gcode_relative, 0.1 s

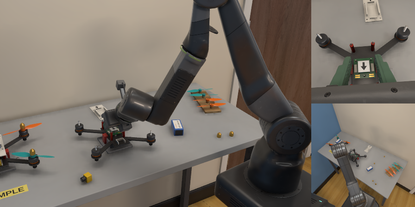R 473 313 72, 74 -5 -67, -7 -100 0, 42. Camera -379 734 624, 74 -51 -45, -56 -83 3

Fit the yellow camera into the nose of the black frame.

G91 G1 X-3.6 Y3.9 Z9.0 A0.8 B1.3 C-2.0 S41.9
